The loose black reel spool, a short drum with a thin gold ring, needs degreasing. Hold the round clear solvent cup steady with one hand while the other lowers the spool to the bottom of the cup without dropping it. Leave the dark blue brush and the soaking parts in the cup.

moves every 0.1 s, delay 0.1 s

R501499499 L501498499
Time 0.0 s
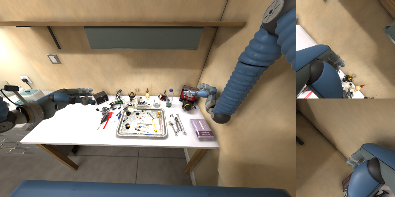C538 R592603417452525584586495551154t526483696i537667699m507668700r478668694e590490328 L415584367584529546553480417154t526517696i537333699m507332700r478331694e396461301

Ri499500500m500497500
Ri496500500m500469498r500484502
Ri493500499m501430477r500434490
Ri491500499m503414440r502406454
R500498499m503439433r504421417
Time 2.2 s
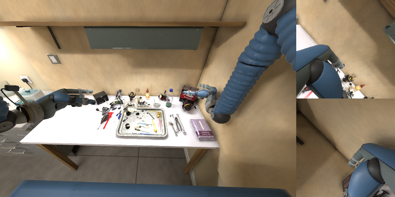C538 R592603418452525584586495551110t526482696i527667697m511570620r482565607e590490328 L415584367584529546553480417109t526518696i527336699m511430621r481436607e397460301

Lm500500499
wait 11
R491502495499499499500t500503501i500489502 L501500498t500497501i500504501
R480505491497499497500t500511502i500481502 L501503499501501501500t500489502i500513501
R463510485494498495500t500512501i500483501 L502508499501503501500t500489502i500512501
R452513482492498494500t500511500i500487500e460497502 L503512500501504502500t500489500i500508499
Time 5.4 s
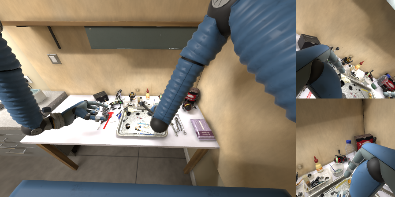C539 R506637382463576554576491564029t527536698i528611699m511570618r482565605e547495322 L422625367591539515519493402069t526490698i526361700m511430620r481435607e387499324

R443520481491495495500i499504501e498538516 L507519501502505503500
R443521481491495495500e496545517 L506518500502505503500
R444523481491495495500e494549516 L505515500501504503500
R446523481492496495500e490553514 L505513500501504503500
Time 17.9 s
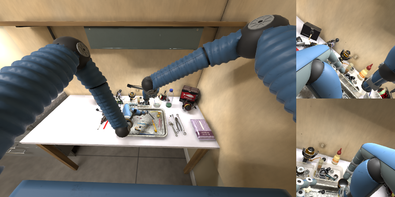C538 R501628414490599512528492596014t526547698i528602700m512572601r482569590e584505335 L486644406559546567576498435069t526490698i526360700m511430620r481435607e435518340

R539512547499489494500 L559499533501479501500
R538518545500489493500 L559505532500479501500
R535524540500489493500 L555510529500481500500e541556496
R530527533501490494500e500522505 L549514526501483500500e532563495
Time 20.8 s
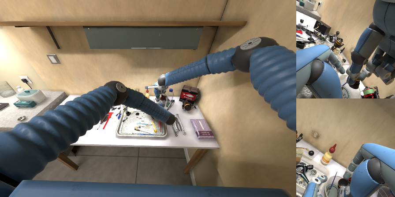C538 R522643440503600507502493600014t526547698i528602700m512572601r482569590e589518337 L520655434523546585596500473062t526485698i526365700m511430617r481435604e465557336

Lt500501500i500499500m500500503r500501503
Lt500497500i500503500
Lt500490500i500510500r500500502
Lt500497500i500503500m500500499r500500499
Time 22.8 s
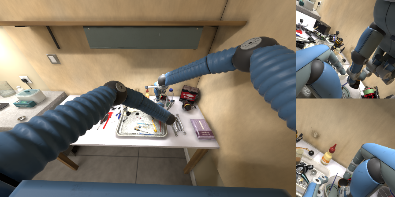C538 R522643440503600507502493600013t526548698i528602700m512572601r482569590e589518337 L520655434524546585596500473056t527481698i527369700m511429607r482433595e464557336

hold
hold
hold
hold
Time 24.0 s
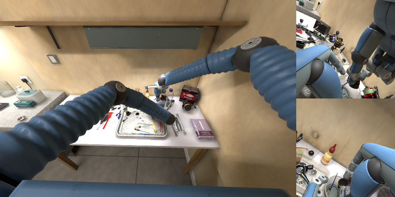C538 R522643440503600507502493600013t526548698i528602700m512572601r482569590e589518337 L520655434524546585596500473056t527481698i527369700m511429607r482433595e464557336

hold
hold
hold
hold
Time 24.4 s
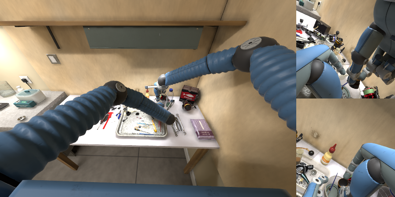C538 R522643440503600507502493600013t526548698i528602700m512572601r482569590e589518337 L520655434524546585596500473056t527481698i527369700m511429607r482433595e464557336

hold
R499500498
R499502498
R499504498
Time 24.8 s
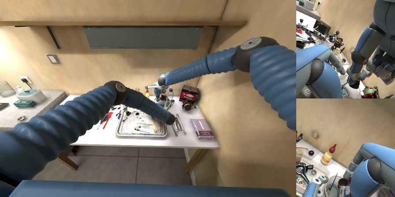C538 R522643440503600507502493600013t526548698i528602700m512572601r482569590e589518337 L520655434524546585596500473056t527481698i527369700m511429607r482433595e464557336

R499505498
R499505498
R499505498
R499505499
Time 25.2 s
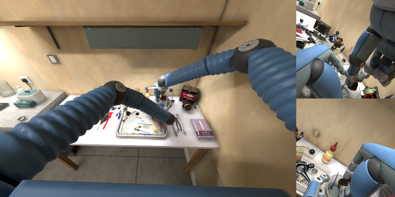C538 R522645440503600507502493600013t526548698i528602700m512572601r482569590e589519338 L520655434524546585596500473056t527481698i527369700m511429607r482433595e464557336

R499505499500500499500
R500505499
R499505498
R499505498 Lt501496500i500504500
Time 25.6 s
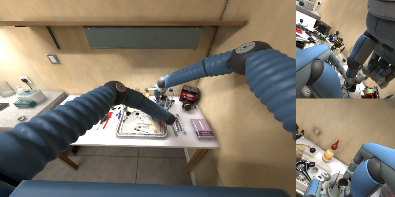C538 R522648440504600507502493600013t526548698i528602700m512572601r482569590e588521338 L520655434524546585596500473056t527481698i527369700m511429607r482433595e464557336

R499505498
R500505498
R500505498
R499505498
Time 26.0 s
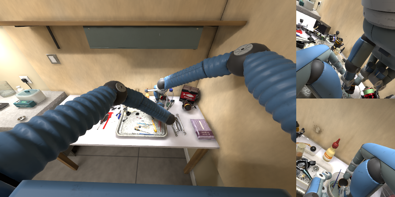C538 R522650440504600507502493600013t526548698i528602700m512572601r482569590e587523338 L520655434524546585596500473056t527481698i527369700m511429607r482433595e464557336

R499505499
R499505499
R500505499
R500505498
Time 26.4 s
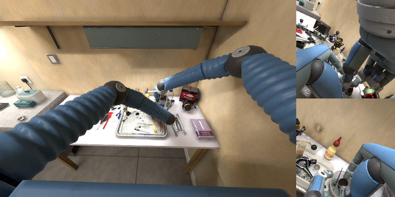C538 R522653440504600506501493600013t526548698i528602700m512572601r482569590e587524339 L520655434524546585596500473056t527481698i527369700m511429607r482433595e464557336

R499505498
R499505498
R499505499
R500506498
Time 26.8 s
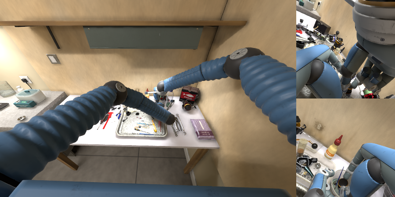C538 R522655440504600507501493600013t526548697i528603700m512572601r482569590e586526339 L520655434524546585596500473056t527481698i527369700m511429607r482433595e464557336

R499506498
R499498498 L499498499
hold
hold
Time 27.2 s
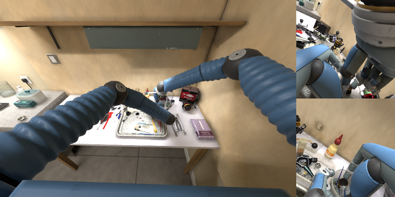C538 R522656440504600507502493600013t526549697i528603700m512572601r482569590e586527339 L520655434524546585596500473056t527481698i527369700m511429607r482433595e464557336

hold
hold
hold
hold
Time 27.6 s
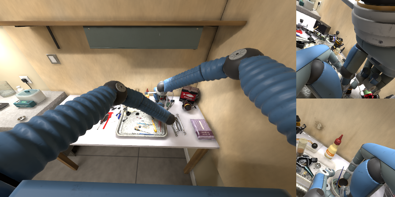C538 R522655440504600507502493600013t526549697i528603700m512572601r482569590e586526339 L520655434524546585596500473056t527481698i527369700m511429607r482433595e464557336

hold
hold
hold
hold
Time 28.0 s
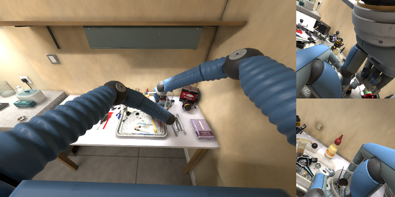C538 R522655440504600507502493600013t526549697i528603700m512572601r482569590e586526339 L520655434524546585596500473056t527481698i527369700m511429607r482433595e464557336

hold
hold
hold
hold
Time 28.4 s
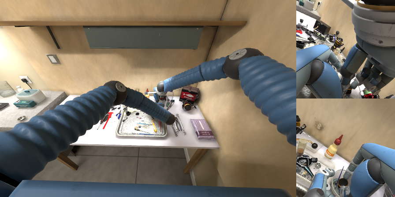C538 R522655440504600507502493600013t526549697i528603700m512572601r482569590e586526339 L520655434524546585596500473056t527481698i527369700m511429607r482433595e464557336

hold
hold
hold
hold
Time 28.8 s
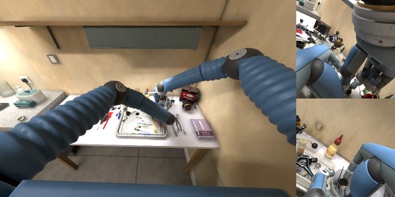C538 R522655440504600507502493600013t526549697i528603700m512572601r482569590e586526339 L520655434524546585596500473056t527481698i527369700m511429607r482433595e464557336

hold
hold
Lt499496500
hold
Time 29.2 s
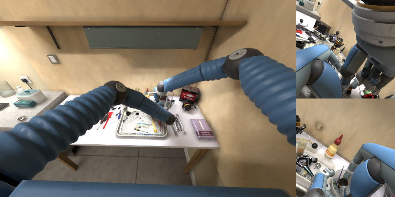C538 R522655440504600507502493600013t526549697i528603700m512572601r482569590e586526339 L520655434524546585596500473056t527481698i527369700m511429607r482433595e464557336

hold
Rt501508498
R500498498t500504499i501495499
Rt500499500i500501500
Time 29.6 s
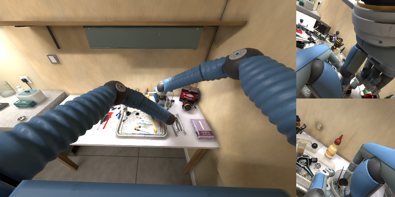C538 R522655440504600507502493600013t526548697i528603700m512572601r482569590e586526339 L520654434524546585596500473056t527481698i527369700m511429607r482433595e464557336

Rt500498500i500502500
Rt500497500i499503500
Rt500496500i499504500
hold
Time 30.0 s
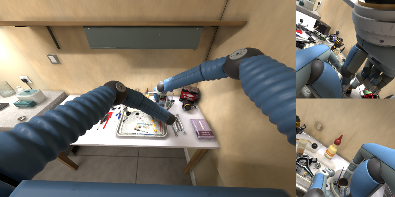C538 R522655440504600507502493600014t527548697i528604700m512572601r482569590e586526339 L520654434524546585596500473056t527481698i527369700m511429607r482433595e464557336

Rt500495500
Rt500494501i500505500
R500498498t499493501i499505500
R499494498i499506501
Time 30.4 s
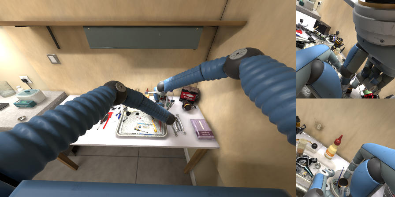C538 R522655440504600507502493600015t527548696i528604699m512572601r482569590e586526339 L520654434524546585596500473056t527481698i527369700m511429607r482433595e464557336

R499488498t499492501
R499480498i499506501
R500473498t499493502i499505501 Lt500498500i500502500
R499468498t500496501i500501500m500500501r500500501 Lt500501500i500499500
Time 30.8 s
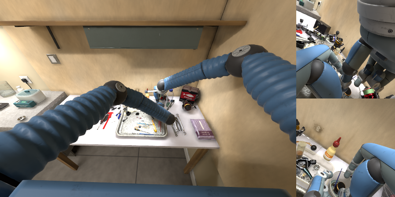C538 R522651440504600507502493600024t526541697i527610700m512572601r482569590e587524339 L520654434524546585596500473056t527481698i527369700m511429607r482433595e464557336

R499461498t500502500i500497499m500499508r500498507 Lt500502500i500498500
R497452497m500497512r500496510 Lt500503500i500497500
R494449490m499498512r500496511 L498497496t500504500i500496500
R489453483i500499500m499500508r500499509e503476493 L497495491t500507500i500493500m500500504r500501503
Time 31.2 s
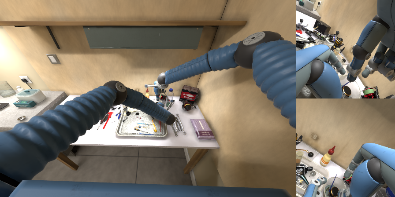C538 R522637439503600508502492600022t526541698i528609700m512569611r482565598e589514337 L520655434524546585596500473060t527483698i526367700m511429607r482433595e464557336

R484462473m499502505r500500506 L494490483m500501508r500502507
R478470465m500500504 L492485475m500500509r500501508
R475478459m500500504r500500502 L489480466m500500507r500501507
R473484457 L487475460m500500504
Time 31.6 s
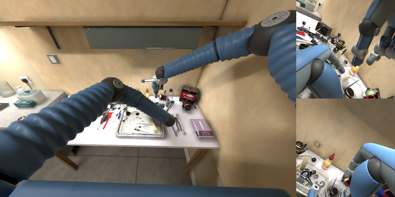C538 R516624430503600508502492600021t526542698i528609700m511569618r482565606e591503333 L518651427524546585596500473068t527490698i526361700m511430616r482435603e462554337

R475490460 L486473455m500500503r500500502
R479495465 L486473455r500500501
R484499473 L488476460r500500501
R488500481 L490481470
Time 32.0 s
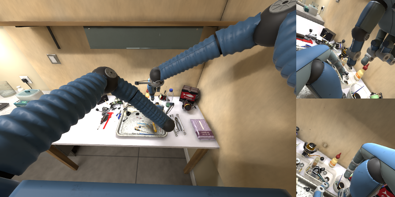C538 R509620417504600508502492600021t526542698i528608700m511569619r482565607e588496331 L514642412525546585596500472069t527490698i526361700m511430619r482435606e457543340

R492500488 L494488482
L497494491
hold
hold
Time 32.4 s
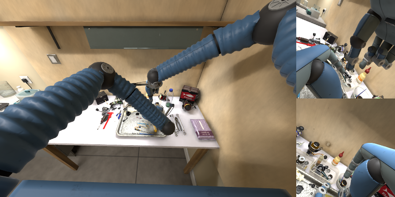C538 R506621413504600507502493600021t526542698i528608700m511569619r482565607e586495331 L512639405524546585596500473069t527490698i526361700m511430619r482436606e455539340

hold
hold
hold
hold
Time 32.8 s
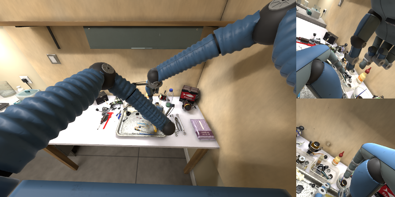C538 R506621413504600507502493600021t526542698i528608700m511569619r482565607e586495331 L512639405524546585596500473069t527490698i526361700m511430619r482436606e455539340

hold
hold
hold
hold
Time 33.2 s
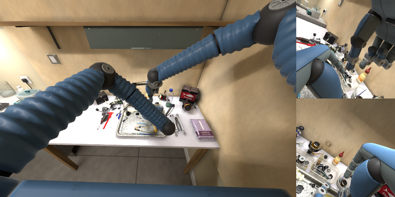C538 R506621413504600507501493600021t526542698i528608700m511569619r482565607e586495331 L512639405524546585596500473069t527490698i526361700m511430619r482436606e455539340

hold
hold
hold
hold
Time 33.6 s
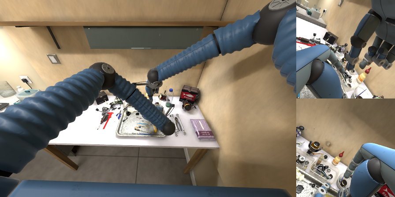C538 R506621413504600507501493600021t526542698i528608700m511569619r482565607e586495331 L512639405524546585596500473069t527490698i526361700m511430619r482436606e455539340

done
